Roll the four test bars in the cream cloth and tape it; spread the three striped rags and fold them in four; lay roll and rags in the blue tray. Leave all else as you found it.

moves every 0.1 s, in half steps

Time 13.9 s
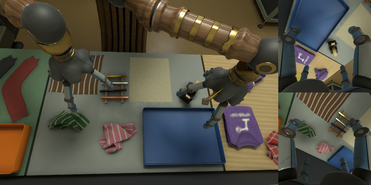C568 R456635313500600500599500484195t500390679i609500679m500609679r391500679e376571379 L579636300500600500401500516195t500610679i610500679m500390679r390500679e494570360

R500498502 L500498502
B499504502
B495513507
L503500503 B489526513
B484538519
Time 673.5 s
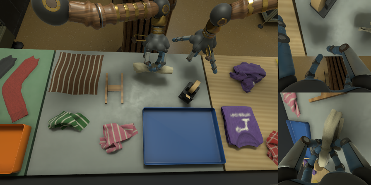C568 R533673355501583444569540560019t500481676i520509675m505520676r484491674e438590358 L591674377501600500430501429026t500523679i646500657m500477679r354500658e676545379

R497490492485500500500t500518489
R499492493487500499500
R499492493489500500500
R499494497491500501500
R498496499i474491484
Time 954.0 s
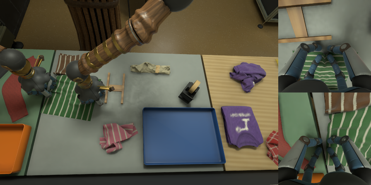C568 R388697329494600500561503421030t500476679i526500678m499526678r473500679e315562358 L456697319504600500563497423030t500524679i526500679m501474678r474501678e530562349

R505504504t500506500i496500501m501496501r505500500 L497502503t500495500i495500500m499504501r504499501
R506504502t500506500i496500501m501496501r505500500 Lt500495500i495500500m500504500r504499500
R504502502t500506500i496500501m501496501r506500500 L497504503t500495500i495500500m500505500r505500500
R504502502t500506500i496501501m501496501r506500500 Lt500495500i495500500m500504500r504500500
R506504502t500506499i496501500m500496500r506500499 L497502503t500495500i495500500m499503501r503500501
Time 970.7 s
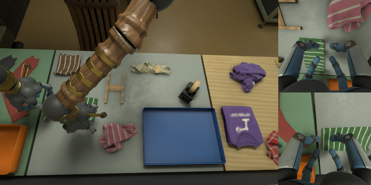C568 R395680309500600503571502429056t500462679i538500679m500538679r462500678e322550352 L450680285500600507571505430056t500538679i538500679m500462679r462500679e516559344

R518494572494500500500e490492504 L475494487493500501500
R521496559494500500500e495494502 L473494491494500500500
R522496546494500500500 L473496493494500500500
R526500530 L472500499494500500500
R533504520 L471502503
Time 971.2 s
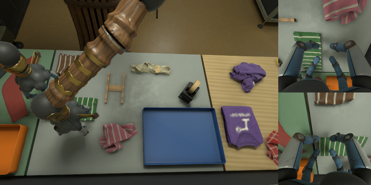C568 R400680321501600497571498429056t500462679i538500679m500538679r462500678e320548352 L443680282500600502571502430056t500538679i538500679m500462679r462500679e511558343

R544508514 L464506504
R551512513502500501500e543518481 L462510504
R554516512 L459514505497500501500e455518499
R556518510 L458514506e454516500
R557516509 L460514507e457520504
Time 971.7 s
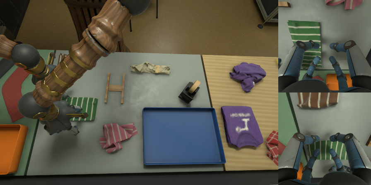C568 R414684324500600499571499429056t500462679i538500679m500538679r462500678e331553348 L432683283500600501571501430056t500538679i538500679m500462679r462500679e501561343

R553516509 L465514507e459522505
R543514507501500498500 L469512507
R534512506 L476510505
R521506502500500500500 L487504505
R510500502
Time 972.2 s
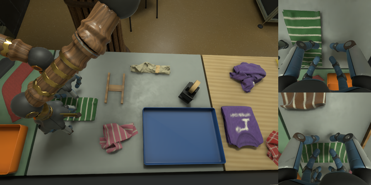C568 R424687325501600499571499429056t500462679i538500679m500538679r462500678e340558345 L425687284500600501571501430056t500538679i538500679m500462679r462500679e494565343

hold
hold
hold
hold
R500506500 L501506503498500499500
R500514500 L499516502
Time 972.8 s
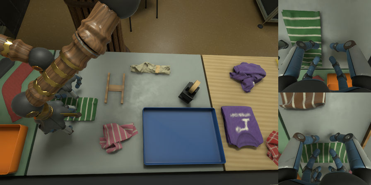C568 R424688325501600499571499429056t500462679i538500679m500538679r462500678e340558345 L425687284500600500571500430056t500538679i538500679m500462679r462500679e494565343

R500520500502500501500 L499522502497500501500
R499520497 L499524502496500500500
R501520498503500499500 L501524503
R503518499 L500518504
R500514500 L501514503497500501500
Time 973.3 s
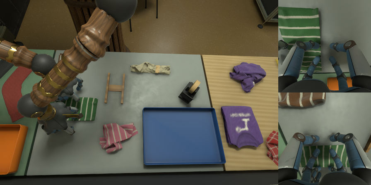C568 R424694324501600502571500429056t500462679i538500679m500538679r462500678e341563346 L424694284500600499571499430056t500538679i538500679m500462679r462500679e492569345

R501512503 L501512503
R501510503 L501510503
R502508501e512504498 L501508503e482508501
R500506500 L501504503e485506500
R499504502 L501500503
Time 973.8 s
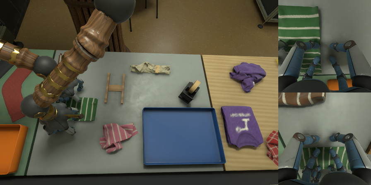C568 R424697324501600501571500429056t500462679i538500679m500538679r463500678e343564346 L424697283500600498571499430056t500538679i538500679m500462679r462500679e491571345

L501502503
L501500503
hold
R501500503m499500500r500500501
Lm500500501
R501502503r499500501 L501502503
hold
Rm500499500
R501504503 Li501499501
Rr499501501 Lm500499501
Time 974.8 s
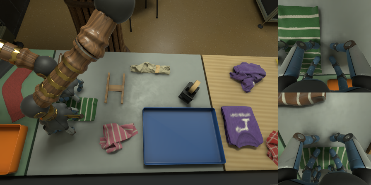C568 R424697324501600501571500429055t500462679i538500679m500537679r463500678e343564346 L424697283500600498571499430055t500538679i537500679m500463679r462500679e491571345

Rm500500501r498501501 Lm500498501
Rt500501500i499500500m500499501r500501501 Lt500498500i499499501m500501501r502500500
R501502503t500505500i495500500m500495500r504500500 L503504503t500495500i495500500m500505500r506500500
R500502500500500500500m500495500 L502504505500500500500t500495500
R500504500t500505500i495500500m500495500r505500500 L502504505t500495500i495500500m500506500r506500500
R500502500t500505500i495500500m500495500r504500500 L502502505501500498500t500495500i495500500m500505500r506500500
R500502500500500500500t500505500i495500500m500495500r504500500 L502502505t500495500i496500500m500505500r506500500
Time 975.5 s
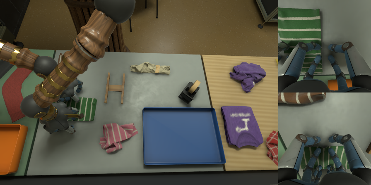C568 R424697323501600500571499429044t500468679i532500679m500532679r468500678e343564346 L424697284500600499571499430043t500531679i532500679m500469679r469500679e490571345

Rt500505500i495500500m501495500r504500500 L500502506500500500500t500495500i495500500m500505500r506500500
R502502501t500505500i495500500m501495500r504500500 L502502505t500495500i495500500m500504500r506500499
R502502501500500500500t500505500i495500500m500495500r504500501 L502502505500500500500t500495499m500504500r506500499
R500502500t500505500i495500500m500495500r504500501 L502502505t500495500i495500500m500504500r506500500
R500502500499500502500t500505500i495500500m500495500r504500500 L502502505t500495500i496500500m500504500r505500500
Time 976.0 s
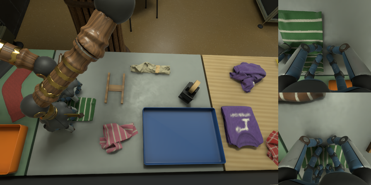C568 R424697322501600499571499429028t500477679i524500679m499525679r474500679e343564346 L424697285500600500571500430026t500523679i525500678m500477678r478500679e491571345

Rt500505500i495500500m501495500r505500500 L502502505502500501500t500496500i496500500m500504500r505500500
R502502501498500499500t500505500i495500500m501495500r505500500 L502502505t500495500i496500501m500504501r506500500
R500502500t500505500i494500500m501495500r505500500 L500502504t500495500i496500501m500504501r505500500
R500502500t500505500i494500500m500494500r505500500 L500502504t500495500i496500500m500504500r506500500
R500504500t500505500i494500500m500494500r505500500 L501502507500500500500t500495500i494500500m500505500r506500500
